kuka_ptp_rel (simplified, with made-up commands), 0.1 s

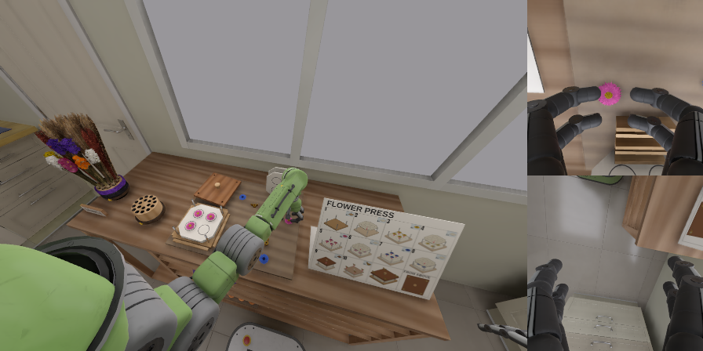R joints 66 -27 95 46 115 153 36, 237 -554 152, 0 0 -100, 98 22 0, 126, tips 18 -74 147, 18 74 147, -18 74 147, -18 -74 147. L joints -19 15 54 27 40 -119 -30, 573 26 42, 0 1 -100, 0 100 1, 31, tips 18 24 131, 18 -24 131, -18 -23 131, -18 24 131. Torso joints 761. Base. Camera 113 18 752, 69 18 -70, 25 -97 0

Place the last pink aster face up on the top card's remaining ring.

L: PTP_REL {A1 -0.06, A2 0.33, A3 -0.22, A4 -0.18, A5 -0.06, A6 0.11, A7 0.00}
L: GRIP(31.4)
